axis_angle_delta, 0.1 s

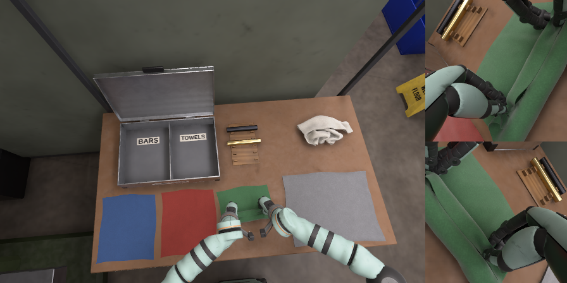R 606 -71 870, -17 -4 -98, 95 26 -17, 0, tips 13 34 103, 18 46 105, 4 46 104. L 596 60 870, -17 4 -98, -96 20 18, 0, tips 13 -42 104, 20 -47 107, 3 -42 106. Base. Camera 540 143 1891, 34 -3 -94, -8 -100 0

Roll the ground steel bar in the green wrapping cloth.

right position: 0.2 0.1 0.0; gripper: 1.7; thumb: -0.1 -1.1 0.1; index: 0.0 0.9 0.1; middle: 0.0 0.9 0.1
left position: 0.2 0.0 0.0; gripper: 1.2; thumb: 0.0 1.7 0.0; index: -0.1 -0.9 -0.1; middle: 0.0 -1.3 0.0
base: 0.0 0.0 0.0
